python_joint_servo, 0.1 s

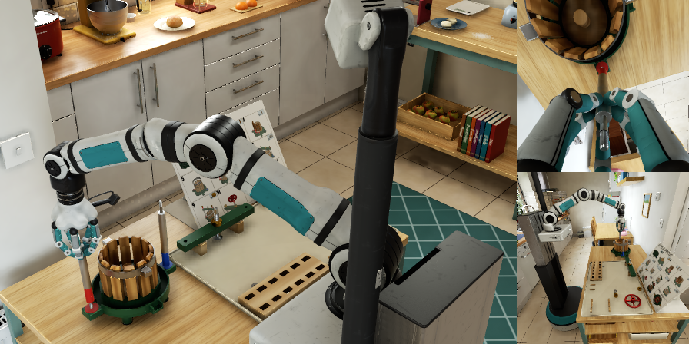R joints -19 56 57 0 67 -88, 723 231 237, -1 -1 -100, -29 96 0, 14, tips 0 -14 146, 14 -5 146, 9 13 146, -9 12 146, -14 -4 146. Torso joints 864. Base. Camera -493 864 1251, 60 -61 -52, -72 -70 0
arm.servo_j([-0.334, 0.976, 1.004, -0.002, 1.169, -1.530])
arm.gripper.move(0.014)
arm.move_thumb(0.000, -0.014, 0.146)
arm.move_index(0.014, -0.005, 0.146)
arm.move_middle(0.009, 0.013, 0.146)
arm.move_ring(-0.009, 0.012, 0.146)
arm.move_little(-0.014, -0.004, 0.146)
torso.move(0.864)
base.move(0.000, 0.000, 0.000)

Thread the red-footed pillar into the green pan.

arm.servo_j([-0.333, 0.980, 1.007, -0.001, 1.157, -1.530])
arm.gripper.move(0.000)
arm.move_thumb(-0.001, 0.007, 0.132)
arm.move_index(-0.014, 0.004, 0.126)
arm.move_middle(-0.008, -0.012, 0.125)
arm.move_ring(0.010, -0.012, 0.124)
arm.move_little(0.010, 0.005, 0.129)
